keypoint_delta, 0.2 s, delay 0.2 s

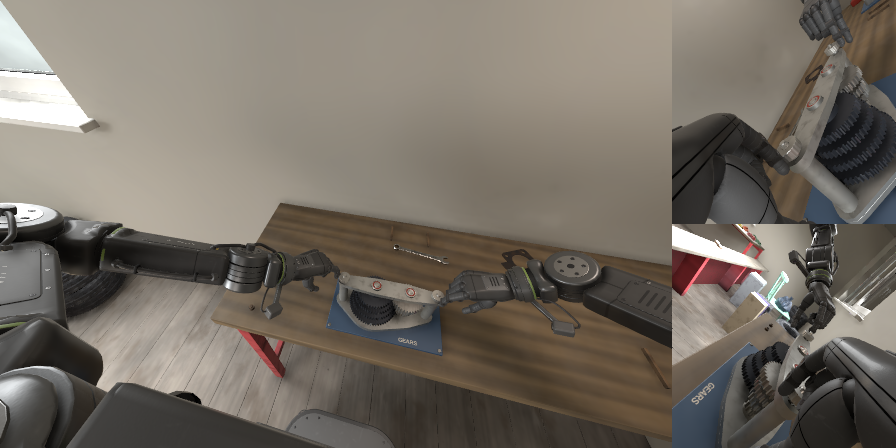R 256 488 222, -32 95 4, -94 -32 14, 31, tips 13 8 105, 14 66 106, 6 37 63, -8 34 55, -18 33 50. L -20 489 284, 29 95 14, -85 33 -41, 29, tips 13 -8 104, 12 -64 105, 6 -37 63, -8 -34 55, -18 -33 50. Base. Camera 1426, 0 72 69, 100 0 0

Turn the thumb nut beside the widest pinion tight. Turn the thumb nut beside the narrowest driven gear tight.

R485500516504502500495499501t500500500i499506500m500500500r500500500l500500500 L519500509496502498504499503t500501500i499490500m500500500r500500499l500500500 B500500500
